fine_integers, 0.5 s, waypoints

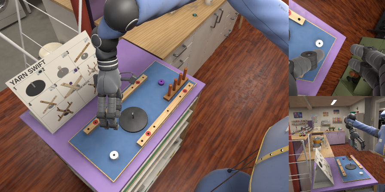R 682 275 289, -27 37 -89, -32 83 45, 48, tips 0 -36 177, 15 34 178, -15 34 178. Camera 408 523 908, 31 -50 -81, -85 -53 0
68244,27526,28889,5693,-28138,-6356,4784,0,-3589,17677,1517,3445,17813,-1517,3446,17813

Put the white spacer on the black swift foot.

68300,31846,27453,5091,-30301,-1648,4764,0,-3567,17691,1517,3478,17820,-1517,3478,17820
